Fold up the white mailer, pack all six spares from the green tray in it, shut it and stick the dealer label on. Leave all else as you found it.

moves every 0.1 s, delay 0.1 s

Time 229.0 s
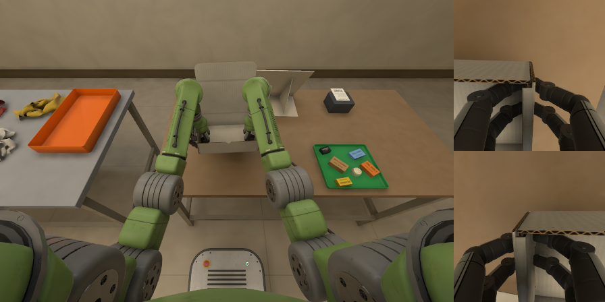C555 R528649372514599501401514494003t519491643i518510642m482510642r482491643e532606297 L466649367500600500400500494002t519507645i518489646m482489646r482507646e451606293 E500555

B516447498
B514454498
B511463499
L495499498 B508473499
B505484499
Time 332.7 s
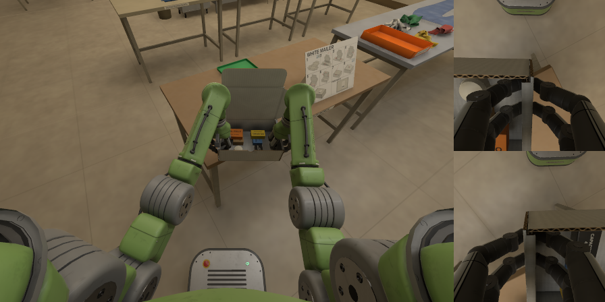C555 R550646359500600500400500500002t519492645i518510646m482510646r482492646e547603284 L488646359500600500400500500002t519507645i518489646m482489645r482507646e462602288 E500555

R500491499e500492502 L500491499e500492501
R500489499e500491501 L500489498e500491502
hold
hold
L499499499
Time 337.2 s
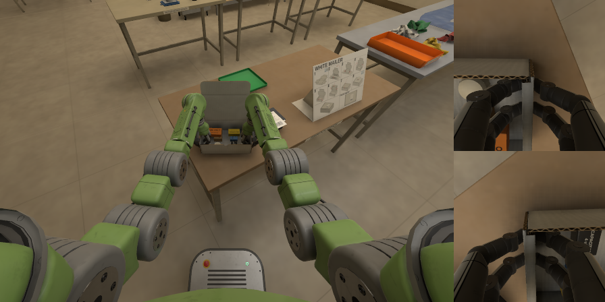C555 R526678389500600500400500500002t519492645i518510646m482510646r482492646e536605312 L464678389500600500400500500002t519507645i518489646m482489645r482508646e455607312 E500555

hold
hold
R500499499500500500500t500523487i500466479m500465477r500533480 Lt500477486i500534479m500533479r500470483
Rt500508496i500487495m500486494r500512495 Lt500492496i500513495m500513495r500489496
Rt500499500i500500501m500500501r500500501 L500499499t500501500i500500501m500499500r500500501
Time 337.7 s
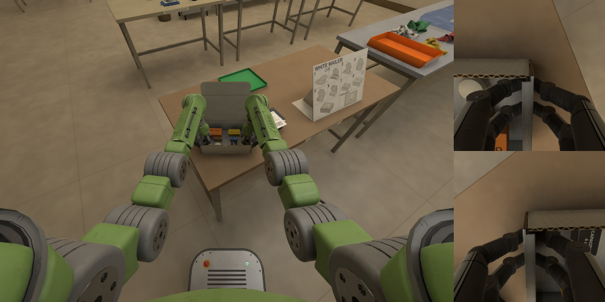C555 R526678389500600500400500500002t519492646i518510646m482510646r482492646e536606312 L464678389500600500400500500002t519507645i518489646m482489645r482508646e455608312 E500555

Rt500499500i500501500m500501500r500499500 Lt500501500i500499500r500501500
Rt500499499i500502499m500502499r500499499 Lt500501499i500499499m500499499r500501499
Rt500499499i500502499m500502499r500499499 Lt500501499i500498499m500499499r500501499
Rt500495499i500506499m500505499r500494499 Lt500506500i500495499m500495500r500507499
Rt500488500i500512500m500512500r500486499 Lt500513501i500489500m500488500r500514499
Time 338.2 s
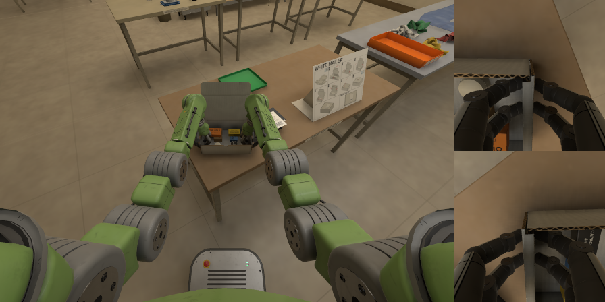C555 R526678389500600500400500500009t519488646i518513646m482513646r482488647e536606312 L464678389500600500400500500009t519511645i518486646m482486645r482511646e455608312 E500555

Rt500490501i500510500m500510501r500488500 Lm500488501r500513500
Rm500506501r500492500 Lt500507501i500495501m500494501r500508500
R500495498i500502501r500498501 L500496499t500502501m500499501r500502501
R500480498 L500480499
R500463499t500502500i500498500m500498500r500502500 L500462499t500499500i500502500m500502500r500498500
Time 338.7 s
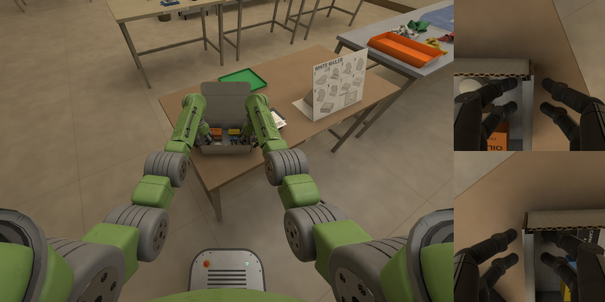C555 R526678389500600500400500500030t519477646i518523646m482523647r482477646e537606312 L464678389500600500400500500030t519523646i518477646m482476646r482523646e455608312 E500555

R501455499t500503500i500495499m500495499r500505499 L499455498t500497499i500505499m500505499r500496499
R502457498500498500500t500510497i500485495m500485495r500514495 L499458497500502500500t500490497i500515495m500515495r500485495
R502469498501491499500t500503500i500495499m500495499r500505499 L498470498501509501500t500498500i500504499m500504499r500496499
R501483498502485499500t500498501i500502501m500503501r500497501 L498483499502515502500t500492498i500511497m500511497r500488497
R501490499503482499500r500493503 L499489499502518502500t500505502i500492503m500493503r500507503
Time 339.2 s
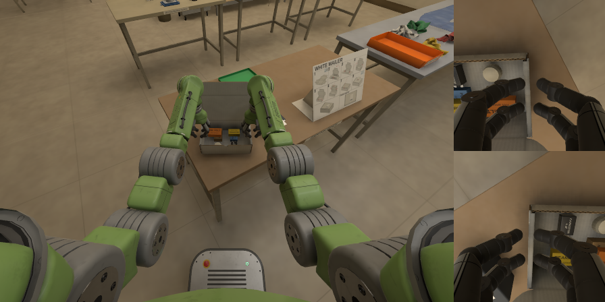C555 R526657389501600502400501491014t519484645i518514644m482514644r482486644e537599311 L463658389499600503400499509015t519517645i518486644m482486644r482514644e455601311 E500555

R502490499503481498500 L499490498503519502500
R502490498503481498500 L499490498503519501500
R502489498504481498500 L498489498503519501500
R502490498503481498500i500501500e500502498 L497489498504519502500r500502500e499508497
R502490498503482499500 L498490498504518502500
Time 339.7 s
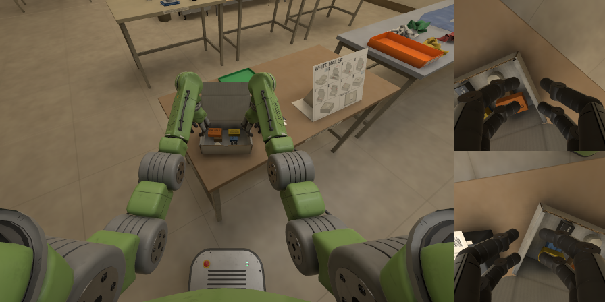C555 R527652389502600509410506457025t519479647i518520647m482521646r482479647e537602308 L462652389498600509410495543026t519521647i518479647m482480647r482520647e454603308 E500555

R502490499503482499500 L498491499503518502500
R503490500504481498500 L498489500503519501500
R503490500504481498500 L498490500503519501500
R502489500503482499500 L497490501503518502500
R502489501503482499500 L497490501504518502500
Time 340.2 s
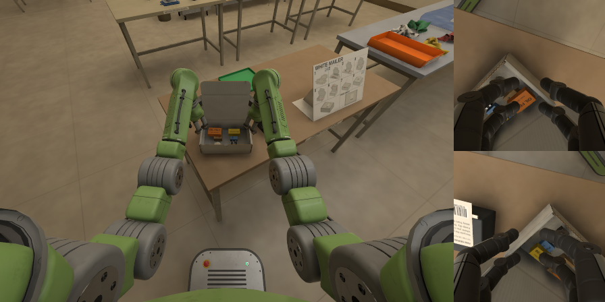C555 R529646389500599516431511429026t519479647i518521647m482521646r482479647e538603305 L461646389500599516431489571026t519521647i518479647m482480647r482521647e453606306 E500555

R503490503504481498500 L498490502504519501500
R502490504504481498500 L498490503503519501500
R502489505503482498500 L497488505503518502500
R504484511503482499500 L496484511504518502500
R506478518504481499500 L495478519504519502500
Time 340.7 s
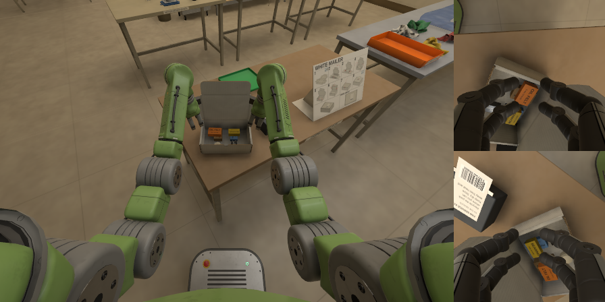C555 R530641392497598521457518412026t519479647i518521647m482521646r482479647e539603305 L460642392503598521456483588026t519521647i518479647m482480647r482521647e452606306 E500555

R507474527504481499500 L494473528503519502500
R507471535504482498500 L493471535503518501500
R508470539504482498500 L492470539504518501500
R507472537504483499500 L493472537504517501500
R504481522503489499500 L495481521503511501500
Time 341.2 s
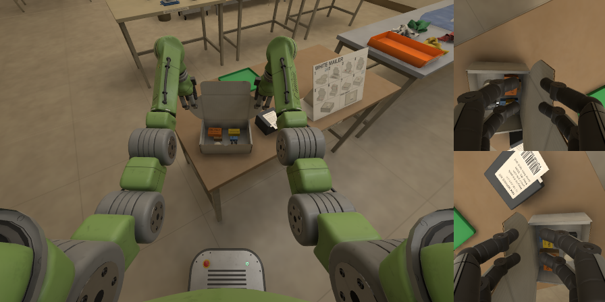C555 R533627410491596525494524403026t519479647i518521647m482521646r482479647e542590318 L456627410509597524494476597026t519521647i518479647m482479647r482521647e449592319 E500555

L499492505
R500498497
hold
hold
L500500499
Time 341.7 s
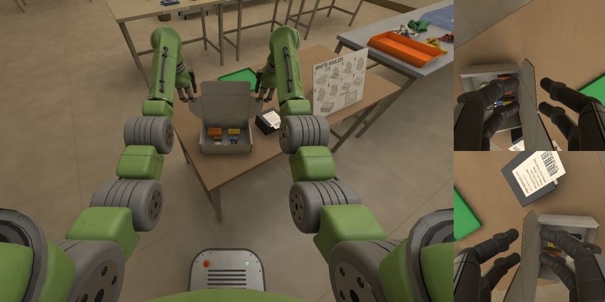C555 R534623414490596526500526403026t519479647i518521647m482521646r482479647e543584323 L456623414510596526500474597026t519521647i518479647m482479647r482521647e448586324 E500555

R499501500 L500501500
hold
R500500498
hold
hold
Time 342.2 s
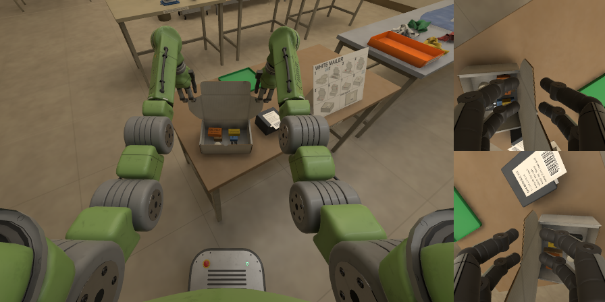C555 R534624414490596526500526403026t519479647i518521647m482521646r482479647e543584323 L456624414510596526500474597026t519521647i518479647m482479647r482521647e448586323 E500555

hold
R498511503499500500500 L501511503499500500500
R496522507497500500500 L501523507497500500500
R496527509496500500500 L502528508497500500500
R497525508497500500500 L502525507497500500500
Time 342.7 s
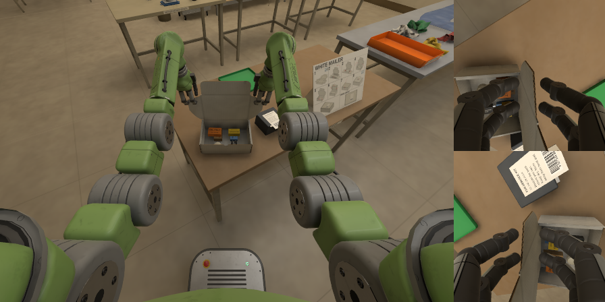C555 R533630417490597523500523403026t519479647i518521647m482521646r482479647e542583325 L456630417510597523500477597026t519521647i518479647m482479647r482521647e448585326 E500555

R498515503 L501515503
hold
hold
Rt500504500i500497500m500498500r500503500 Lt500497500i500503500m500503500r500497500
Rt500506500i500495500m500496500r500505500 Lt500495500i500505500m500505500r500495500
